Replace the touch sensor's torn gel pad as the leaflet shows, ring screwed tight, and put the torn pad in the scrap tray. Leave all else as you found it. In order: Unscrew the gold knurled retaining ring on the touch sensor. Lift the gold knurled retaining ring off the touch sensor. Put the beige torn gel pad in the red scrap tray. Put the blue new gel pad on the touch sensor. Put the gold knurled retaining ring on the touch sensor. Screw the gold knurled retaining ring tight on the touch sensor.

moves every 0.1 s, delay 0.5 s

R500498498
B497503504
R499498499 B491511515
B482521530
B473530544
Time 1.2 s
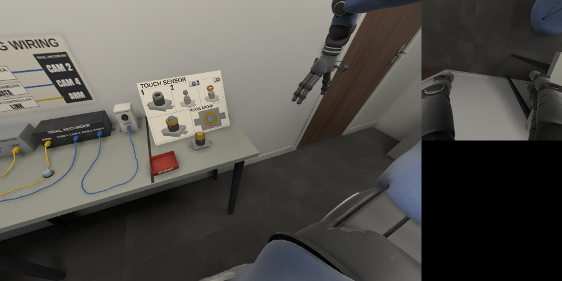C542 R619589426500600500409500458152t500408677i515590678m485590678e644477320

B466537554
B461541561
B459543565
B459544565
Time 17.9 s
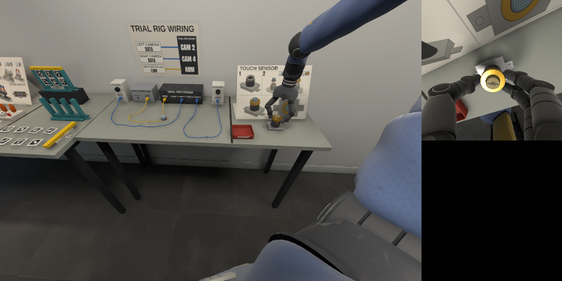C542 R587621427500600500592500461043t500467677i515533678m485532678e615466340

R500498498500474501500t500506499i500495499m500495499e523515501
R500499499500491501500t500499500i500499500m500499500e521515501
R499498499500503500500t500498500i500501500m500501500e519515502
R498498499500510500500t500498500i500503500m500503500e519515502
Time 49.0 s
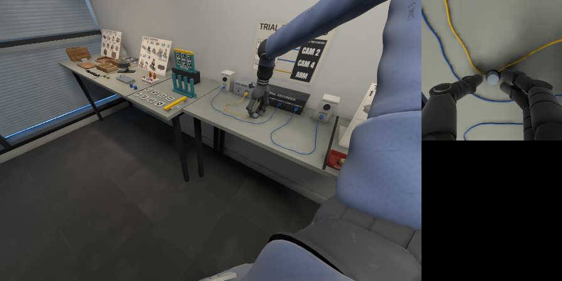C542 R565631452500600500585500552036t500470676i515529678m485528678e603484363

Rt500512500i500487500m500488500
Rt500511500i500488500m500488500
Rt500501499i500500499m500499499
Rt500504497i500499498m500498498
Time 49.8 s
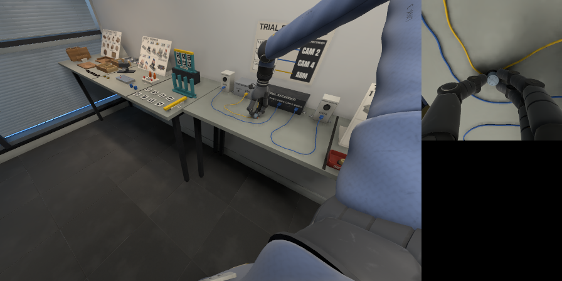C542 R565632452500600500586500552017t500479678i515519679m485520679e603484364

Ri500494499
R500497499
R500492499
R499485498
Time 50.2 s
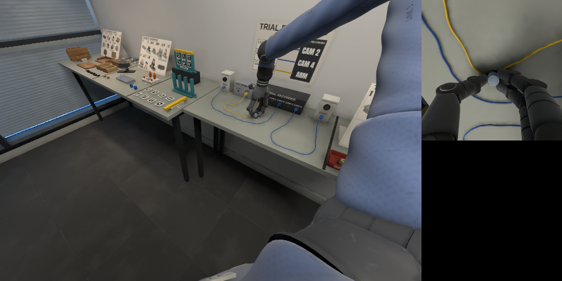C542 R565632452500600500586500552017t500480676i515520677m485520678e603484364

R499474497
R501464494
R504455482
R507454468e519478470
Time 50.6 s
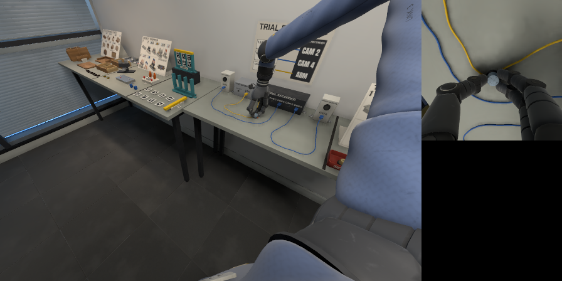C542 R565632452500600500586500552017t500480676i515520678m485520678e603484363

R510460456e527480465
R512469450e529483464
R511478453e525488468
R509485460
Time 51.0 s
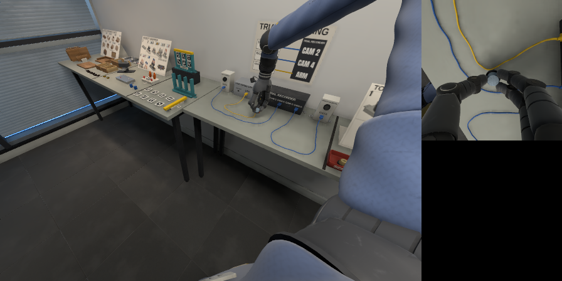C542 R566620450500600500585500552017t500480676i515520678m485520678e603478359

R506491472
R503494483
R501497492
R500498496
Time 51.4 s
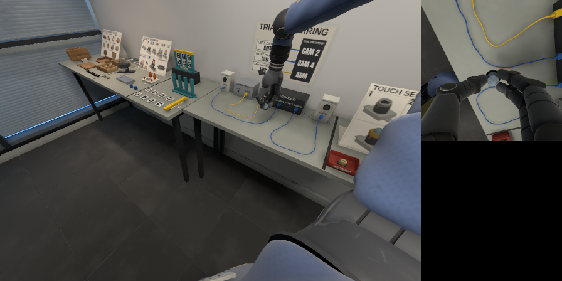C542 R570605432499600501586500552017t500480676i515519678m485520678e615468343

hold
hold
B500500499
B500500493
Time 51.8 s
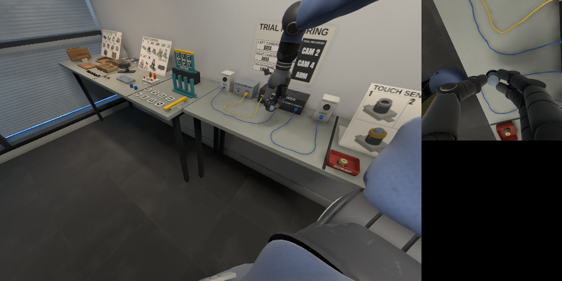C542 R573601422499600501586500552017t500480676i515519678m485520678e622465333

B500500482
B500500469
B500500457
B500500446
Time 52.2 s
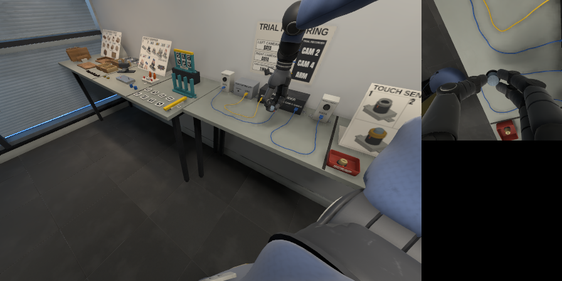C542 R573601422500600500586500552017t500480676i515519678m485520678e622465332

B500500437
B500500430
B500500427
B500500425
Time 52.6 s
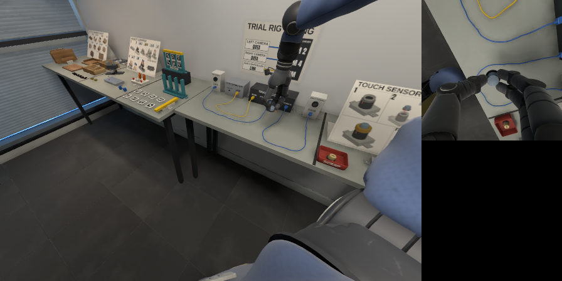C542 R573601421500600500586500552017t500480676i515519678m485520678e620465334

B500500426
B500500430
B500500436
B500500445
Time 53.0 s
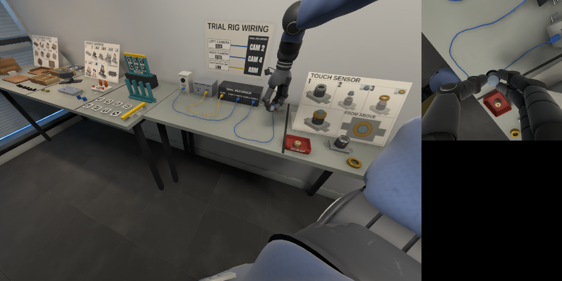C542 R573601421500600500586500552017t500480676i515519678m485520678e619465336

B500500456
B500500468
B500500481
hold
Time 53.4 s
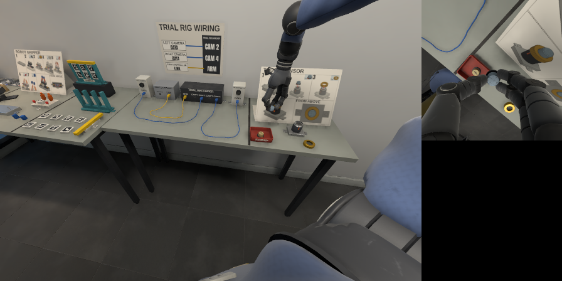C542 R573601422499600500586501552017t500480676i515519678m485520678e619465335

hold
hold
hold
R502500500 B500500500
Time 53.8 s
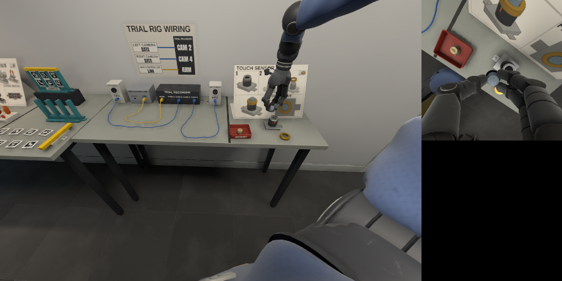C542 R572601422499600500586501552017t500480676i515519678m485520678e621465334

R504503502500501500500
R506505505500507500500
R507507507500515500500
R510512510500526500500
